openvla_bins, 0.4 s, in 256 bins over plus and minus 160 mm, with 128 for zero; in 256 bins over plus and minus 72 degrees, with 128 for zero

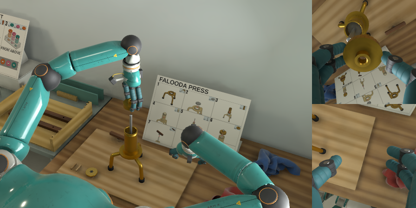R 115 190 1345, 2 39 92, 99 10 -7, 70, tips 0 -44 146, 12 43 147, -12 43 147. L -92 -7 1407, -4 80 59, -43 -55 71, 50, tips 0 33 145, 12 -34 146, -12 -34 146. Base. Camera 1160, 4 -80 -59

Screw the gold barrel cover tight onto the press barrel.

128 128 128 128 128 128 142 128 128 128 128 128 128 128 128 128 141 137 122 128 114 117 71 128 128 128 128 128 128 128 128 128 128 128 128
